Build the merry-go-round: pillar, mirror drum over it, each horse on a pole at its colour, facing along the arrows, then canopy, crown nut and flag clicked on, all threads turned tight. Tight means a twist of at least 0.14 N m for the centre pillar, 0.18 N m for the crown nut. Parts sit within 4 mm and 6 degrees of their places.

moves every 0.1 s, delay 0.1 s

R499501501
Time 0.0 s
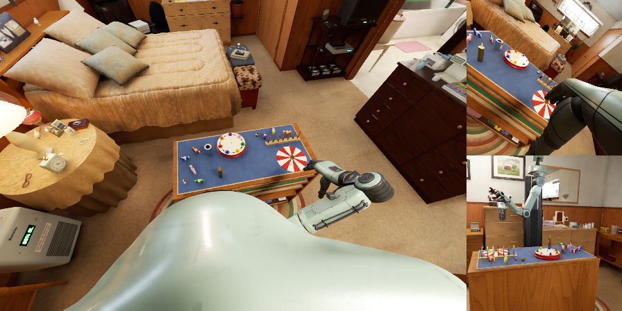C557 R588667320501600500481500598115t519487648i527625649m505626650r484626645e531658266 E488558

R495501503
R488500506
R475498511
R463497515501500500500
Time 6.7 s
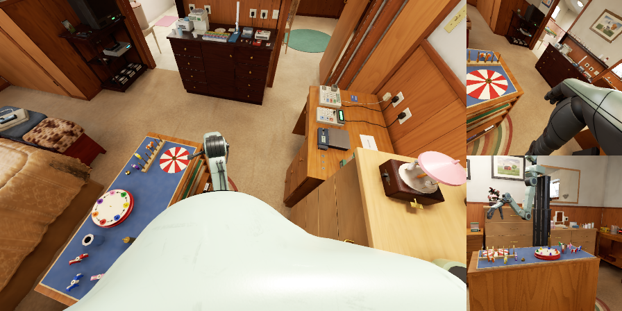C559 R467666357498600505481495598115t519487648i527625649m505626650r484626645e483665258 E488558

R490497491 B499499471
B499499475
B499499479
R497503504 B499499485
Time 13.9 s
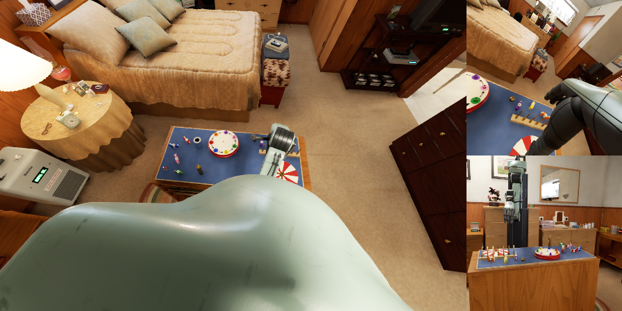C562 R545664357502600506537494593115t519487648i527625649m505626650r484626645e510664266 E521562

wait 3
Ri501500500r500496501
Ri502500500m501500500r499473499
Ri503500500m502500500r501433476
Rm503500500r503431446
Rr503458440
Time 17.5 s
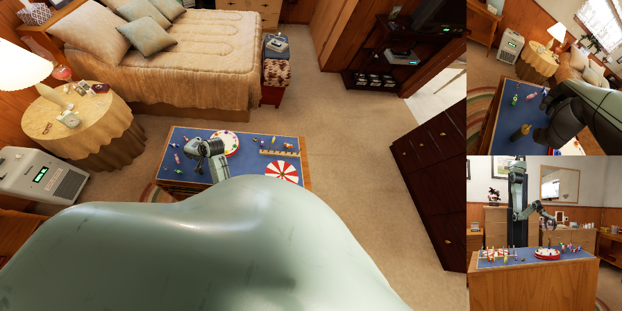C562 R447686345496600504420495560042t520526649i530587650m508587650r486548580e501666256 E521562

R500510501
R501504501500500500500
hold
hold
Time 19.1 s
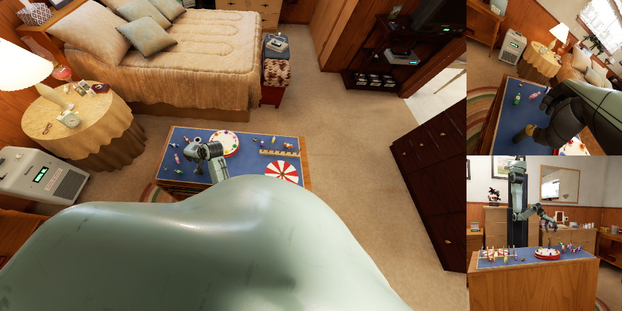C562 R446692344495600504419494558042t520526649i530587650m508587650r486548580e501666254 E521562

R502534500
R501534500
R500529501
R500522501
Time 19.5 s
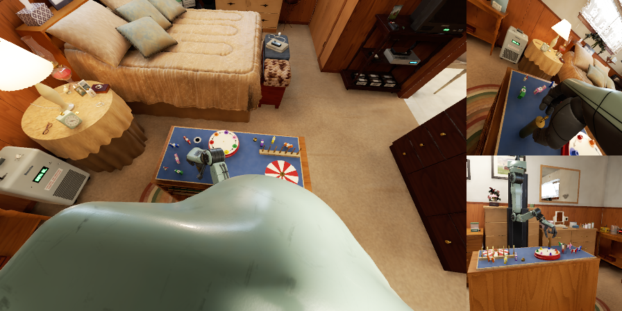C562 R447704344495600503419494558042t520526649i530587650m508587650r486548580e502666250 E521562

R501515501
hold
R500503501
hold
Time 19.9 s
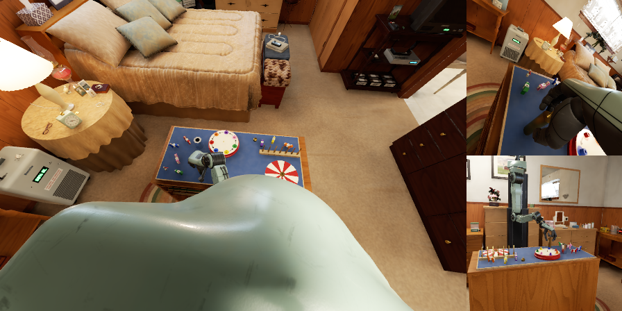C562 R447711344495600503419494558042t520526649i530587650m508587650r486548580e502666249 E521562

Rt500504500i500497500m500496500
Rt500506500i500495500m500495500
Rm500495500
Rt500505500i500495500m500495500
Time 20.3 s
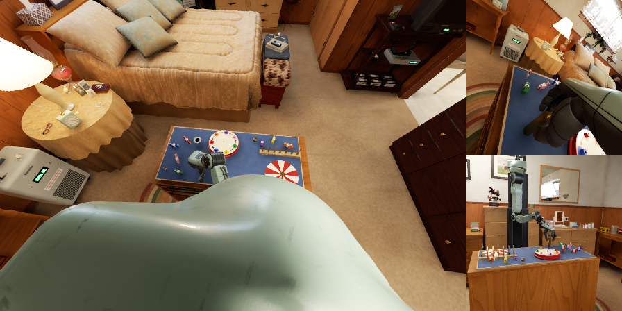C562 R447711344495600504419494558033t520530649i530583650m508583650r486548580e502666249 E521562

Rt500504500i500495500m500495500
Rt500504500i500495500m500494500
Rt500504500i500495500m500494500
Rt500501500i500495500m500494500
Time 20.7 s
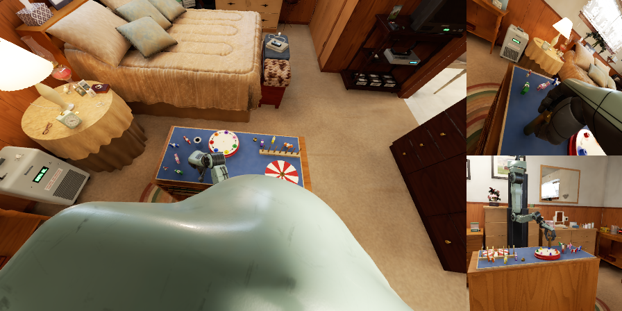C562 R447711344495600504419494558023t520535649i530577650m508576650r486548580e502666249 E521562

Rt500499500i500495500m500500499
Ri500495500
Rt500503499i500499499m500498499
Rt500510498i500498499m500494499r500500499
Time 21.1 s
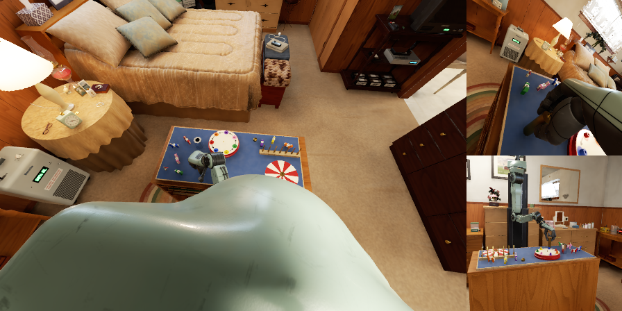C562 R447711344495600504419494558022t520533649i531572650m508575650r486548580e502666249 E521562

Rt501513497i499496498m500493498r500500496
Rt501514497i499495499m500493498
Ri499494498r500500496
Rr500500497
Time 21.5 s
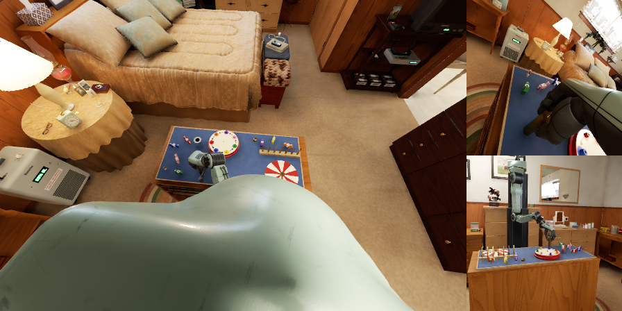C562 R447711344495600504419494558019t520535649i530573650m508574650r486548576e502666249 E521562

Rm499493497r500500497
Rt501513496r500501497
hold
R501498501t501514496m500492497r500501497
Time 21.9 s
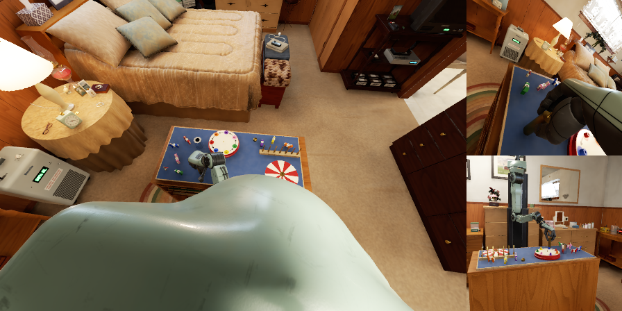C562 R447711344495600504419494558018t520535649i531572650m508574650r486549572e502666249 E521562

R501492501t501515496i499494498r500501497
R501485503r500501497
R503479505500498500500r500501498
R508476513500495500500t501516496i499493498m499491497r500501499
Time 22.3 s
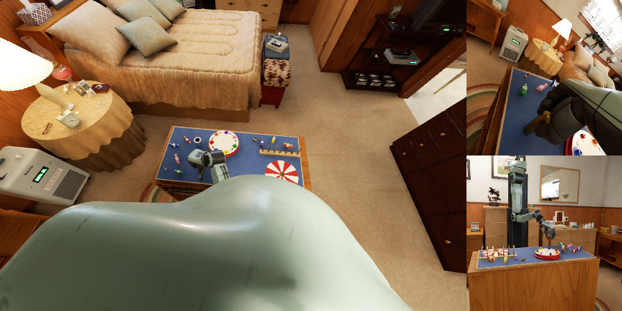C562 R448706344495600504419494558018t520535649i531572650m508574650r486550568e502666250 E521562

R515476524499491500500t501518495m499490496r500501499
R521478534499488500500i499492498
R524483540500486500500
R526488542500485500500
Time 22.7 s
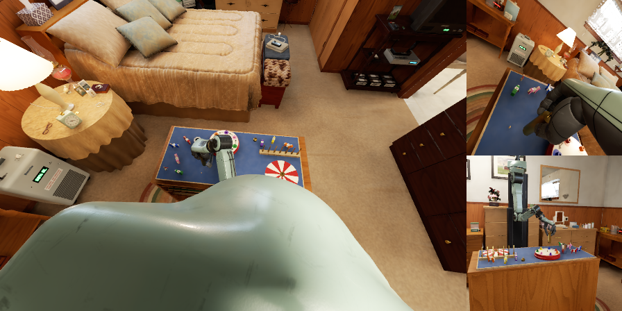C562 R455695355494600503411494545018t520536649i531572650m508573650r486552567e500665263 E521562

R527491543499485500500
R527494543500485500500
R527497543500484499500
R526499541500485499500
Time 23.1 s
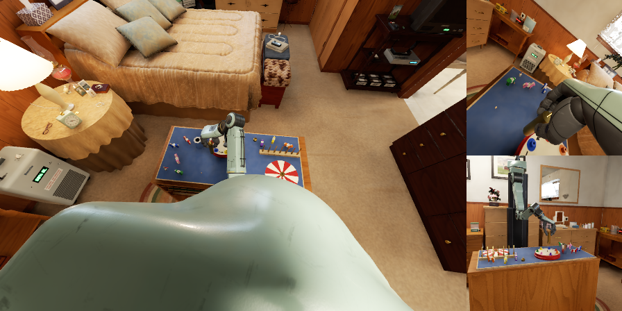C562 R466691373493600502403493523018t520536649i531572650m508573650r486552567e502659287 E521562

R524501539500486500500
R522503536500487500500
R520506533500489499500
R518509529501491499500
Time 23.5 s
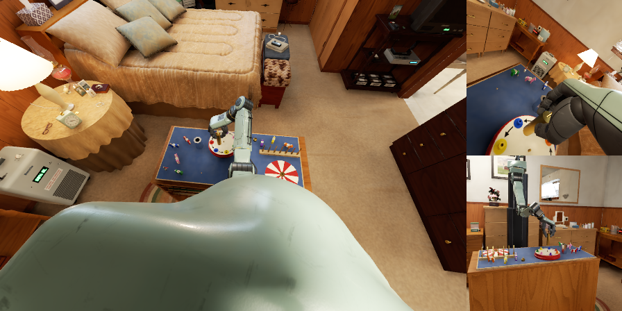C562 R477691389493600500400493502018t520536649i531572650m508573650r486552567e506647309 E521562

R512510521501493500500
R507510514500496500500
R504508508
hold
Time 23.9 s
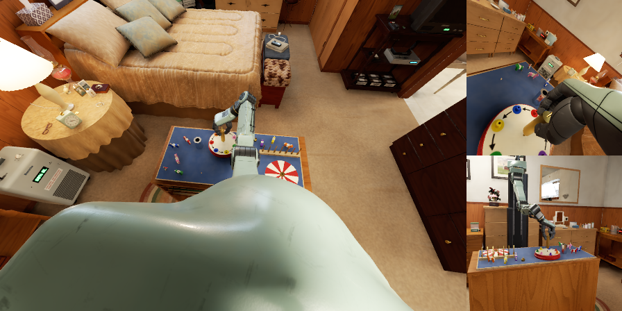C562 R481695396493600499400493493018t520536649i531572650m508573650r486552567e509636321 E521562

hold
hold
hold
hold
hold
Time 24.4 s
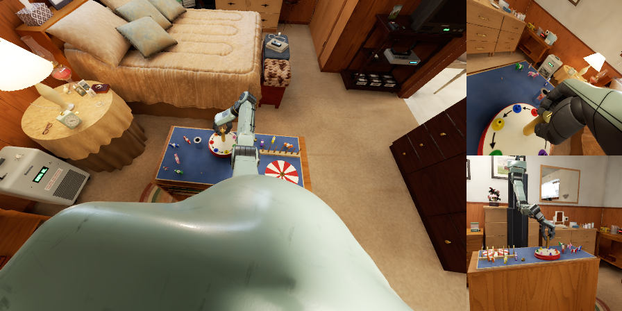C562 R482695396494600500400494493018t520536649i531572650m508573650r486552567e509636322 E521562

hold
R501506504501499500500
R502509505501499501500
R501509505
R501508504
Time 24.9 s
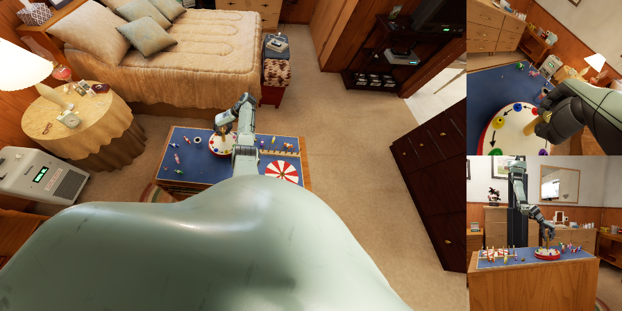C562 R482697397493600500401493492018t520536649i531572650m508573650r486552567e509635322 E521562

R501508503
R501508503
R500508504
R500509504
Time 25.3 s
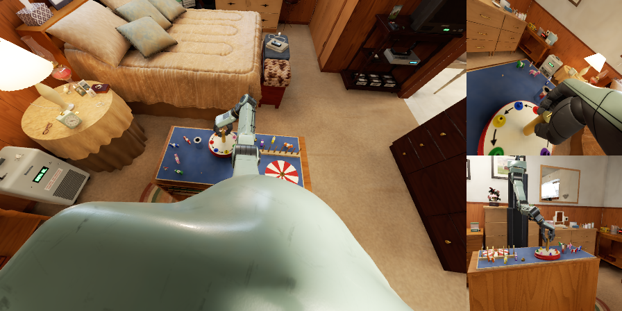C562 R482699397493600501401493492018t520536649i531572650m508573650r486552567e509635322 E521562

R500507504
Rm500489495
hold
hold
R501502502500513500500
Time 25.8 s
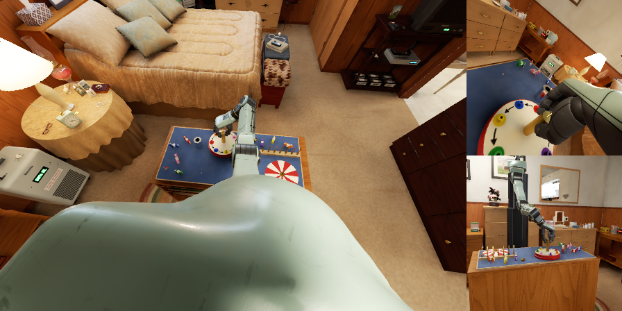C562 R482701397493600501401493492018t520536649i531572650m508573650r486552567e509634323 E521562

R501502502500526500500
R500502501501533500500
R500502501500537500500
R500502501500538501500
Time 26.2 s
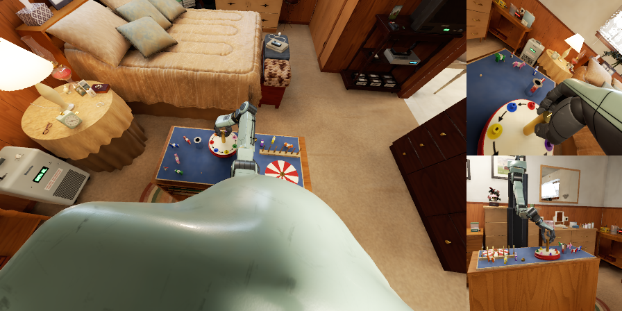C562 R482701397494600503405494531018t520536649i531572650m508573650r486552567e509645311 E521562

R500502502501537501500
R500502502501535500500
R500502502500534500500
R500502502500532500500
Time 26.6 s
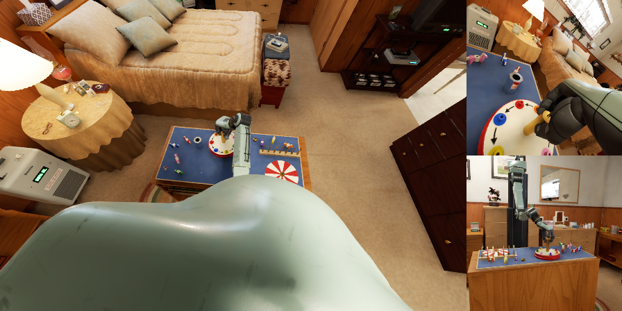C562 R482701397496600506436493576018t520536649i531572650m508573650r486552567e505656293 E521562

R500502502501530499500
R500501502501530499500
R500501502500529500500
R500502502500528500500
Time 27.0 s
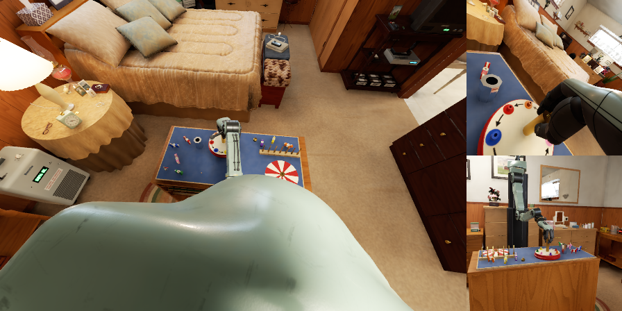C562 R482701397500600507482493598018t520536649i531572650m508573650r486552567e500660283 E521562

R500502502500529500500
R500502502500529500500
R500502502500530499500
R501502502500531499500
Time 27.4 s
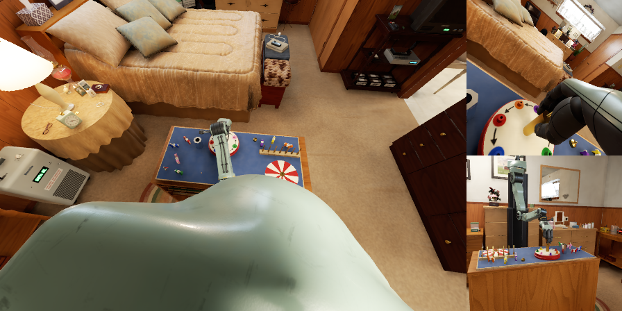C562 R481701397502600507520493598018t520536649i531571650m508573650r486552567e497660282 E521562

R501501502500532500500
R501502502500533500500
R501502502500536499500
R500501502499537499500
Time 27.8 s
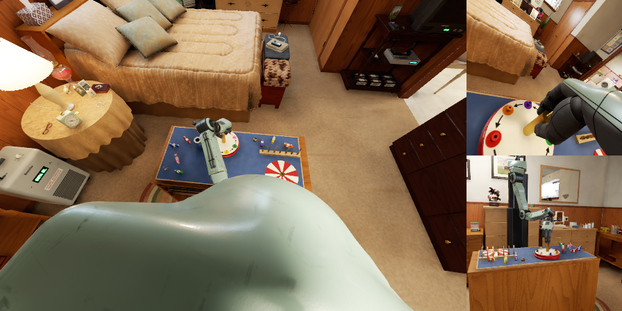C562 R482701397505600505565493576018t520535649i531571650m508573650r486552567e491657289 E521562

R500502502499537500500
R501501502500537500500
R501501502500536500500
R501501503499532500500
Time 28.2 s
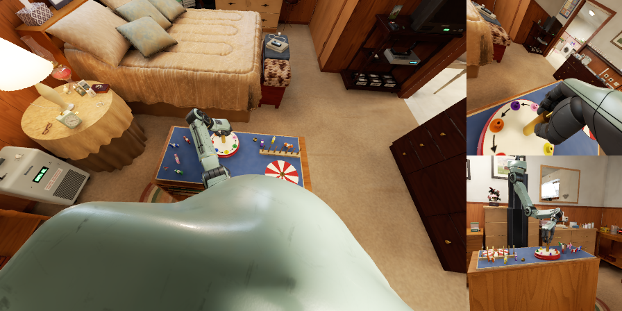C562 R482701397507600502596493529018t520535649i531571650m508573650r486552567e482648304 E521562

R501502503499529500500
R500502503500527500500
R500502504500524500500
R500503506499521501500t500515496i498494498m500491496
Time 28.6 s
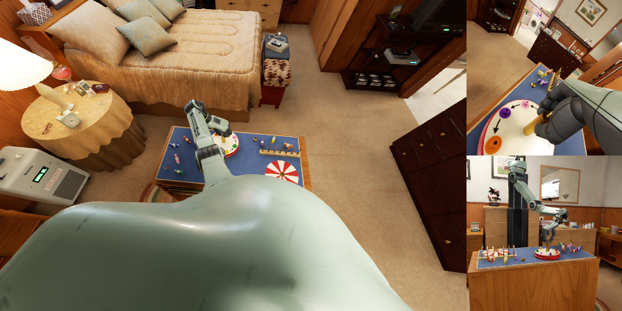C562 R482701397507600499599493485018t520535649i531571650m508573650r486552567e477633320 E521562

R500503506499513501500t500506498i499497499m500496498
R500503505500503500500t501500500i501500500m499500500
R500504504500493500500t501500500i501501500m500501500
R500504502500486500500t501500500i500502500
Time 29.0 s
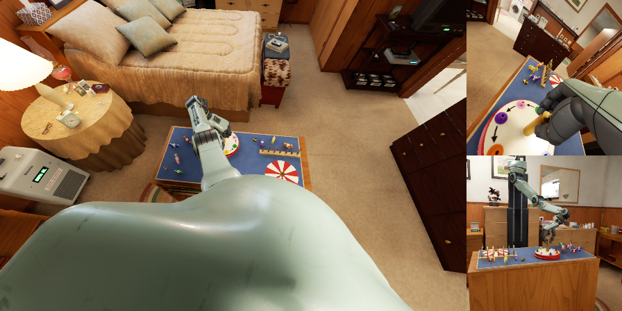C562 R482701397506600498596494472020t519533649i531572650m508574650r486552567e475622329 E521562

R500504501500482500500t501500500m500501500
R500505501500476500500t500499500i500503500m500502500
R500504501500472500500t499496500i500504500m500504500
R501503500500470500500t499496499
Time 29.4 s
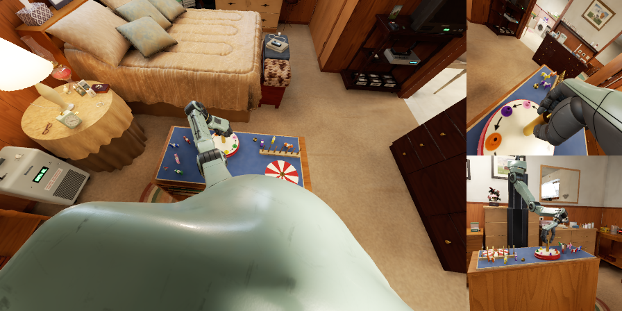C562 R482701397506600500600494503024t521532649i531574650m508576650r486552567e478636317 E521562

R501503501501467500500t499498500i500503500m500503500r500499502
R500504502501463500500t500502500i500503500r500498506
R500503502500460500500t500503500r500497508
R500503502500461500500r500498508
